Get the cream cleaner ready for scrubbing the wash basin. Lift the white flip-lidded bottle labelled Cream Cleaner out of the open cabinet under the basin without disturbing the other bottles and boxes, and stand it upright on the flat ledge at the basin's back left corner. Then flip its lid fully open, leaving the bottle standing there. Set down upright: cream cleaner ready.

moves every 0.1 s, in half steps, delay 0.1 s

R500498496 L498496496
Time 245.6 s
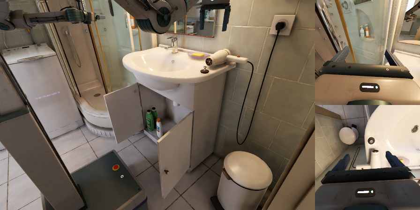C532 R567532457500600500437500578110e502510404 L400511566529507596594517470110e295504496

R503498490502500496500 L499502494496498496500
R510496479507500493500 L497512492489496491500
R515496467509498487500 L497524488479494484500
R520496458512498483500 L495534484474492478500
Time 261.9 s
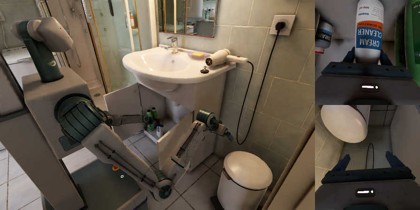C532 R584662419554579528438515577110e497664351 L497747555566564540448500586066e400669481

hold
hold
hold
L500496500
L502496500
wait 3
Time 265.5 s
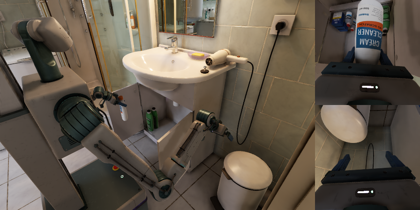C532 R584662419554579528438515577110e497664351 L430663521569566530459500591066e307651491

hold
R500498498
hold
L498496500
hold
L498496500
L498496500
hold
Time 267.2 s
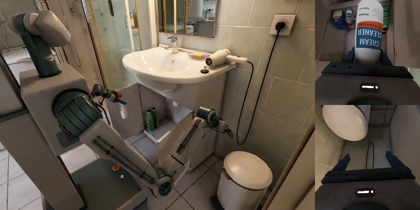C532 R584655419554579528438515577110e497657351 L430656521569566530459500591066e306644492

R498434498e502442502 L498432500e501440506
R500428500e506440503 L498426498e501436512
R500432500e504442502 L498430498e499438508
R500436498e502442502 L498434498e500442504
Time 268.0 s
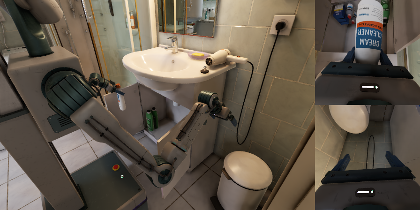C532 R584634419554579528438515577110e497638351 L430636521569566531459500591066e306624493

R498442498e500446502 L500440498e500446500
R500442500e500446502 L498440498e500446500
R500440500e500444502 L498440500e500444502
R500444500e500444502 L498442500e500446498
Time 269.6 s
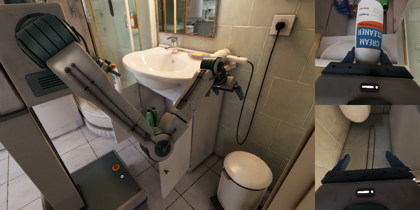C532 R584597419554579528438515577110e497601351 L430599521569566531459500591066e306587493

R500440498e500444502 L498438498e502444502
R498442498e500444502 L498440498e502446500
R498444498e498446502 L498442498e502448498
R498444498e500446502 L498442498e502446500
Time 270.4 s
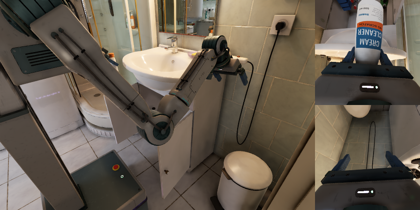C532 R584579419554579528438515577110e497582351 L430580521569566530459500591066e306569493

R500442498e500444502 L498440498e502446500
R498444498e500444502 L498442498e502446498
R498450498e496446500 L498448498e501450492
R498458498e494452499 L498456498e501458488
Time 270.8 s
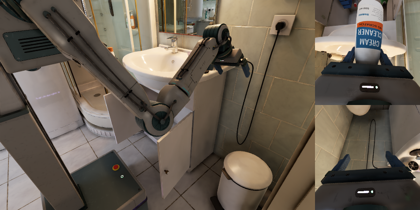C532 R584570419554579528438515577110e497573351 L430572521569566530459500591066e306560493

R498466498e496464502 L498464498e501468492
R498476498e498476502 L498474498e503480494
R498484498 L498482498
hold
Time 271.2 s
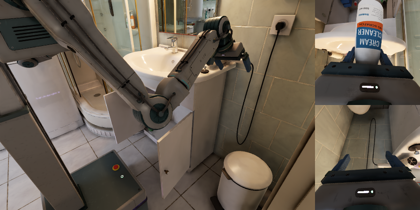C532 R584566419554579528438515577110e497568351 L430567521569566531459500591066e306555491

hold
hold
L502468504498500500500
L505442510496500502500
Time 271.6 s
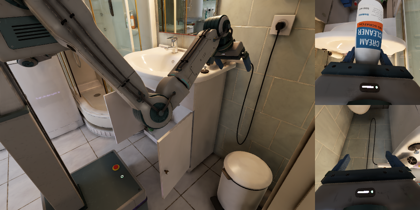C532 R584566419554579528438515577110e497568351 L430565521569566530459501591066e306554492

L508412525494498503500
L513396539495496506500
L521394562499492506500
L531400581504490502500
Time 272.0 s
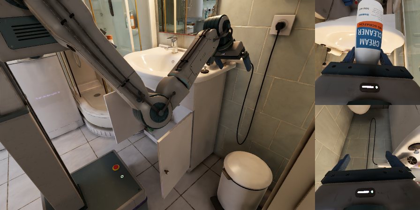C532 R584566419554579528438515577110e497568351 L432552527566569529458502591066e311545510

L544418596508488499500
L555434605508488497500
L567452608506488495500
L575464609505490494500
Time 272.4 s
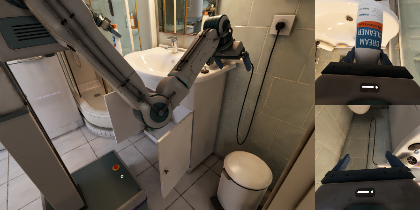C532 R584565419554579528438515577110e497568351 L441540545564567536452499587066e329551516

R500498498 L583476608503494494500
L587484604501496494500
L594490598
R498496498 L598494593500498496500
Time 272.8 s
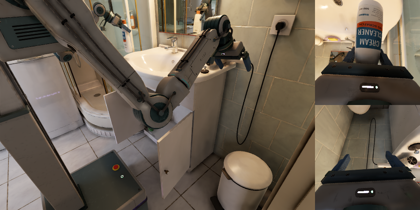C532 R584566419554579528438515577110e497568351 L455538563565565539449500586066e353558516

L603498587498498496500
L605500583
L607502582
L608504580498500500500
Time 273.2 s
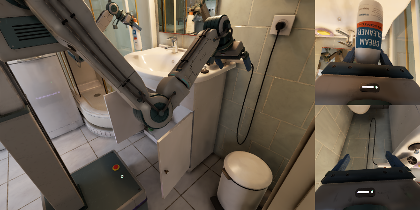C532 R584566419554579528438515577110e497568351 L473538578566564538449502586066e377558516

L610504580
L608506580500502502500
L603508583502500502500
L597510585502498502500
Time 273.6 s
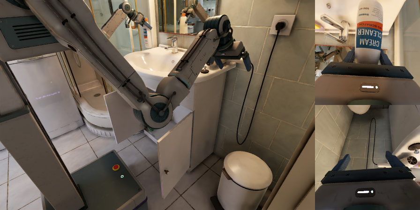C532 R584566419554579528438515577110e497568351 L491540592566565537449502586066e398550518

L583514583502496502500
L566518578502494502500
L545524562
L528526545502494500500
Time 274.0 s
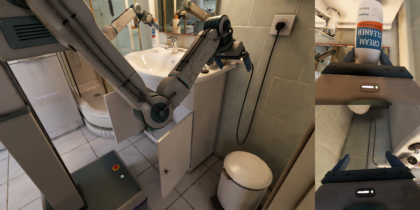C532 R584566419554579528438515577110e497568351 L503543606564566539447501585066e410538521

L514520523
hold
hold
L496498498500500500500
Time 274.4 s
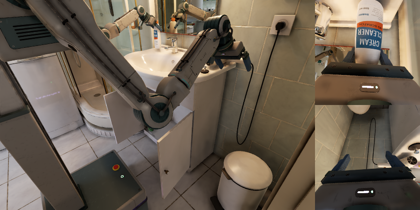C532 R584566419554579528438515577110e497568351 L505546609564565541446501584066e412536521

L496496498
hold
L498496498
L498502498
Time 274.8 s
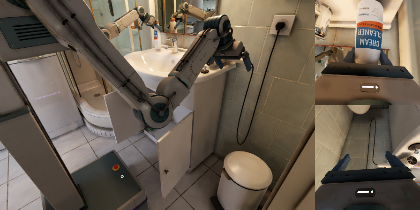C532 R584566419554579528438515577110e497568351 L505547609564566540446501584066e412536521

L498506498
L496508498
L496508498
L496508496
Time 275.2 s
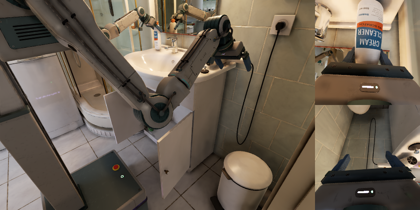C532 R584566419554579528438515577110e497568351 L505549609564566541446501584066e412536521

L496508496
L498508496
L498508498
L498508498
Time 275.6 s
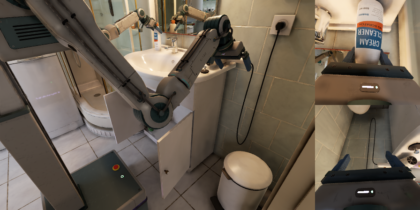C532 R584566419554579528438515577110e497568351 L505551609564566541446501584066e412537521

L496510498
L496512498
L498494498
hold
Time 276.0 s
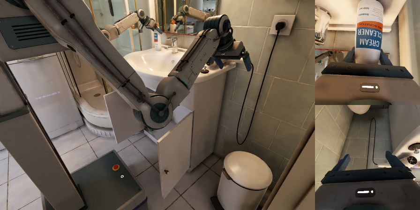C532 R584565418554579528438515577110e497568351 L505551609564565541446500584066e412537521

hold
hold
L496494498
hold
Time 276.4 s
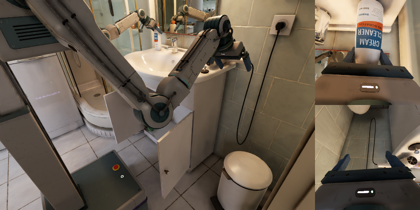C532 R584566419554579528438515577110e497568351 L505551609564566541446500584066e412537521

L496496498500500500526
hold
hold
hold
hold
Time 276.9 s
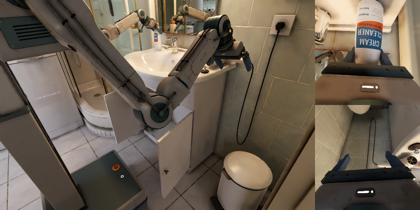C532 R584566419554579528438515577110e497568351 L505551609564566541446500584083e412537521

hold
L494496497500498498500
L483488492505492494500
L469480485509484491500
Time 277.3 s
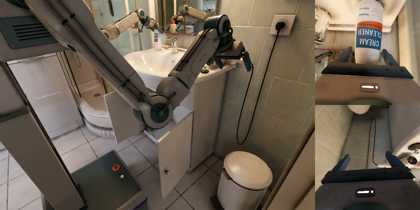C532 R584566419554579528438515577110e497568351 L505551609564565542445501583092e411538520

L458468478513474485500
L456462472516468481489
L464460473518464479500
L478462476520462478478
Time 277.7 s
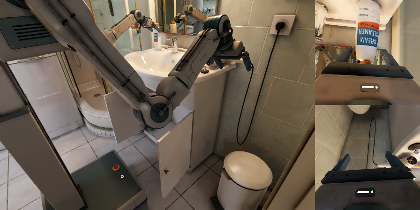C532 R584565419554579528438515577110e497568351 L498546605561555557432500573084e405549515

L490466481520462478500
L498468482520462478488
L500468482520462478500
L500468480520460478489
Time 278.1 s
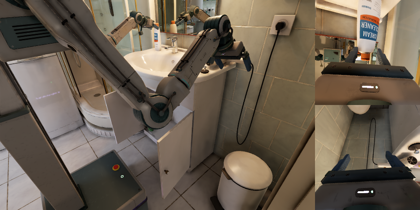C532 R584566419554579528438515577110e497568351 L497541603552540575417502556058e407556506

L500466482520460478500
L500466482520460478476
L498468482520462478500
L498470480520462480500
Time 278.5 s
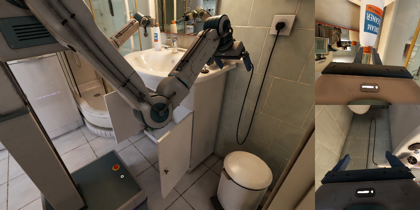C532 R584566419554579528438515577110e497568351 L497536600538525589407508537023e413558497

L498472482520464482500
L497474484517468483500
L497478486513476487500
L495484490509484491500
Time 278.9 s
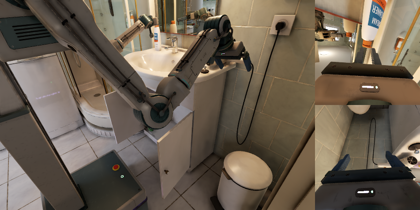C532 R584566419554579528438515577110e497568351 L497532597522513597403514520023e419558491

L497490494505490494500
L496494498502494496500
hold
hold
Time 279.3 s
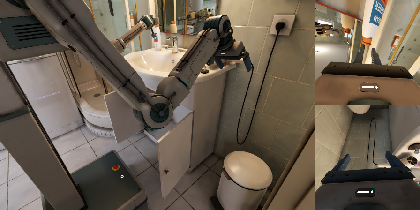C532 R584566419554579528438515577110e497568351 L497531596518511598403517516023e421557490

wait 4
L494498499
hold
hold
hold
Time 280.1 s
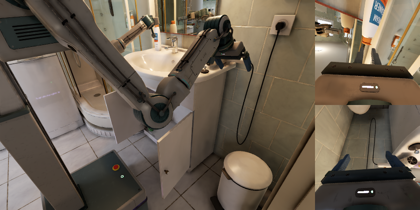C532 R584566419554579528438515577110e497568351 L497531596518511598403517516023e421558490

L501504510
L504512520502502500500
L507518531
L507522535
L504520528500500500500
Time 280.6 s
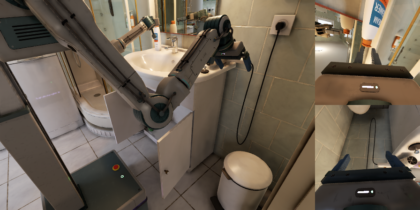C532 R584566419554579528438515577110e497568351 L498533599519510598403517517023e420556493

L501518516
L499514506
L500512500
L498514500
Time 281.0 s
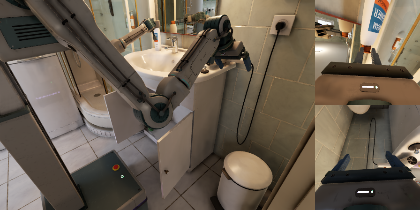C532 R584565419554579528438515577110e497568351 L499536602519510598403517517023e420555494

L498514500
hold
L498514500
hold
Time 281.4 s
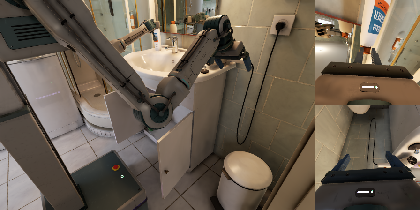C532 R584565418554579528438515577110e497568351 L499537602519509598403517517023e420555494

hold
L498512502496512502500
L500512504496526504500
L499512506496538504500
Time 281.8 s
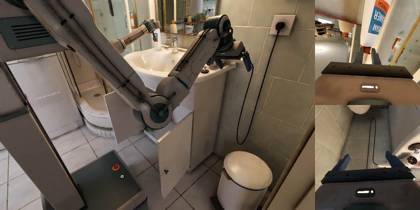C532 R584565418554579528438515577110e497568351 L499537602522509597404517520023e418557494

L499512506498542504500
L500510504503534506500
L500510502511524509500
L500508500519512514500
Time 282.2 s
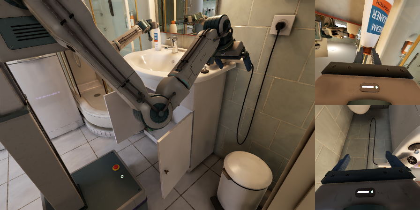C532 R584565418554579528438515577110e497568351 L499537603541508591410515540023e410560497

L500508500523506518500
L500508498525502518500
L500508498525500518500
L500508498525500518500
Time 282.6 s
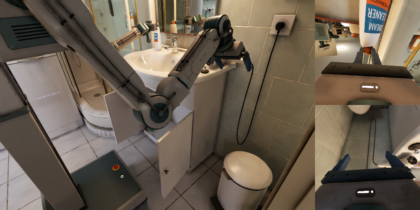C532 R584565418554579528438515577110e497568351 L499537603545498589411502545023e409561496

L500510498521498518500
L500510500513500513500
hold
hold
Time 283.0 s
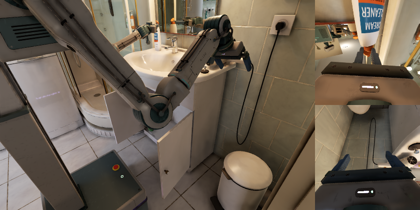C532 R584565418554579528438515577110e497568351 L500536602545491589411490544023e408562496

L498512502
hold
hold
L498504500
L496496500
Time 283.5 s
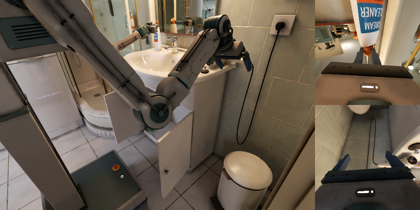C532 R584565418554579528438515577110e497568351 L500536602545491589411490544023e408562496

L496492500492498503500
L496490500486496505500
L498488500477496508500
L498486498469496509500
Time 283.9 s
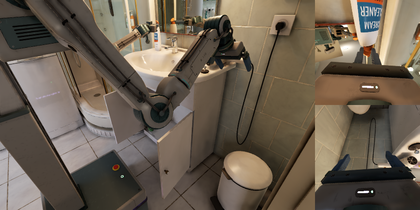C532 R584566419554579528438515577110e497568351 L499536603544498590410490543023e409561496

L500486496463496511500
L500486496459496510500
L504484496457498510500
L508480499457500508500
